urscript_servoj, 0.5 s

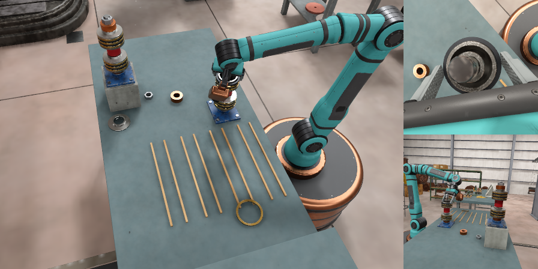R joints 11 -14 116 -28 88 -67, 448 -179 218, -25 -43 -87, -87 50 0, 97. Camera 890 746 1111, -22 -58 -79, -95 30 4
servoj([0.1833, -0.2387, 2.0296, -0.4915, 1.5415, -1.1678])
rq_move(29)

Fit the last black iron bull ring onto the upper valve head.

servoj([0.1806, -0.2381, 2.0236, -0.4909, 1.5484, -1.1685])
rq_move(0)
